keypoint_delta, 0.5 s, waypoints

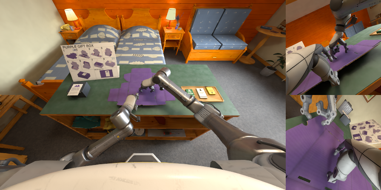R 27 614 508, 1 99 15, -100 0 7, 42, tips 12 11 131, 16 91 132, 7 47 80, -10 44 71. L -40 578 375, 24 88 42, -11 45 -88, 23, tips 15 -24 122, 17 -79 123, 7 -47 80, -11 -43 71. Base. Head 0 52. Camera 629, 0 79 61, 100 0 0

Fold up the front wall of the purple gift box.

R495518501517497495505504495t500500500i503513501m500500500r500499500 L501499504499493518495505490t502490498i500500500m501500500r500500500
